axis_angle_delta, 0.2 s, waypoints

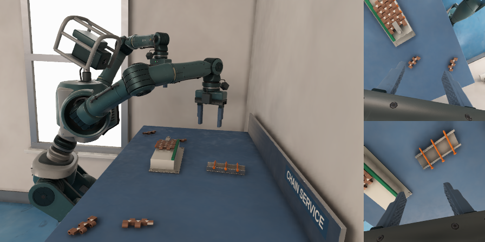R 506 -301 200, 2 0 -100, 74 -67 1, 69. L 358 63 301, 0 0 -100, -54 84 0, 67. Base. Camera 186 -1324 446, 20 95 -23, 98 -19 5

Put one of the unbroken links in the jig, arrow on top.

right position: -0.8 9.7 -2.5; rotation: 0.04 0.01 1.00 11.2; gripper: 6.4
left position: 0.6 8.2 -5.0; rotation: 0.00 0.00 1.00 32.7; gripper: 6.4
base: 0.0 0.0 0.0
